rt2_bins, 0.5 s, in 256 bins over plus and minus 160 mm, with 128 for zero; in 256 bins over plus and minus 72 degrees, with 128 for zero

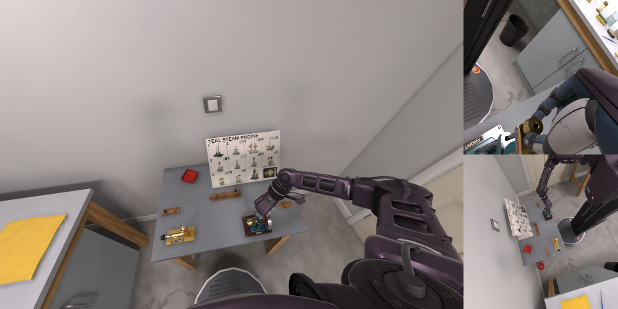R 335 -181 196, 0 0 -100, -45 89 0, 5, tips 11 27 104, 14 51 105, 6 37 58, -8 34 52, -17 33 47. Base. Camera 128 -16 829, 65 -11 -75, -17 -99 0

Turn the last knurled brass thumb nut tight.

0 127 128 128 128 129 40 255 129 129 128 128 127 128 128 128 126 128 128 126 128 128 126 128 128 128
